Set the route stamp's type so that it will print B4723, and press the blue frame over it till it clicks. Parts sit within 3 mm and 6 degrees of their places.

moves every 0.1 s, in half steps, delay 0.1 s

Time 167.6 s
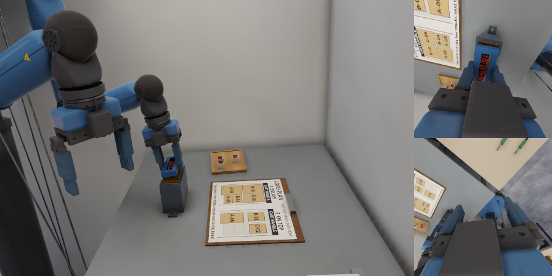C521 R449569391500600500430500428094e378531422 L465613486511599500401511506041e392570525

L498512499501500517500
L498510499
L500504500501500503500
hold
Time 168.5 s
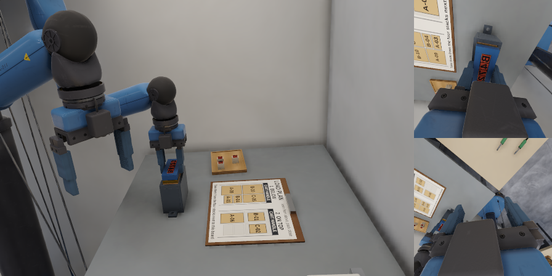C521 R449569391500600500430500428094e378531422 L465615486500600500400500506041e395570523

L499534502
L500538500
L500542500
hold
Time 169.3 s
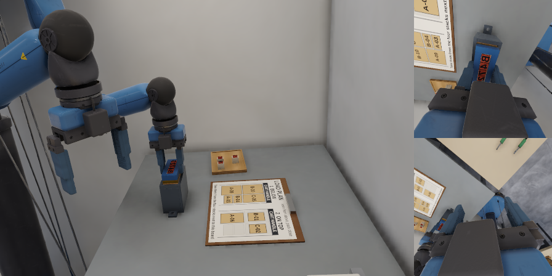C521 R448569391500600500430500428094e378531422 L465615486500600500400500506041e395570523

L500490500
L500488500
hold
L500492500
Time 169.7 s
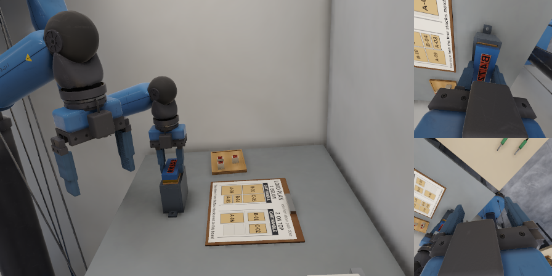C521 R450570391500600500430500428094e378531422 L465614486499600501400499506041e396570523

hold
hold
L500508500
L500514500500500500521
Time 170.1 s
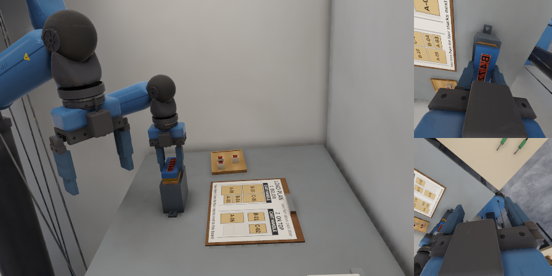C521 R449569391500600500430500428094e378531422 L465614486500600501400500506041e395570523

hold
hold
hold
L500502500
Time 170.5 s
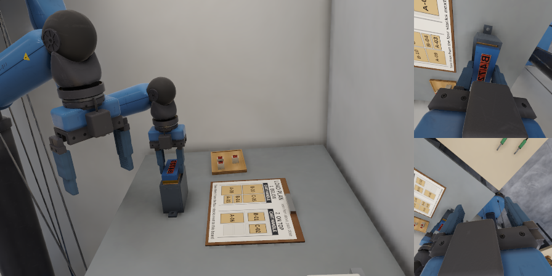C521 R449569391500600500430500428094e378531422 L465615486500600501400500506058e395570523

hold
L499498502
L499486502
L497470501
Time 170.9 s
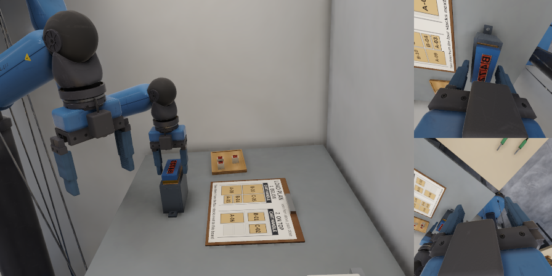C521 R449569391500600500430500428094e378531422 L465615486500600501400500506062e395570523

L494450501498500496500
L492438504496500492500
L488438507493500488500
L486442507491500484500
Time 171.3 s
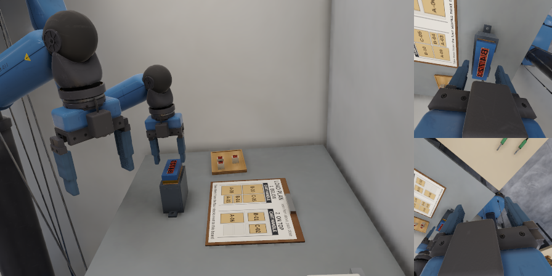C521 R449569391500600500430500428094e378531422 L464605487503600499400503506062e394570523

L488452507491500484500
L492468504493500486500
L497484501
hold
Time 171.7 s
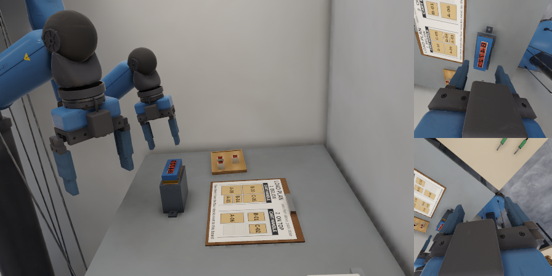C521 R449569391500600500430500428094e378531422 L461594488515599492401516505062e388570527

hold
hold
hold
L499498502
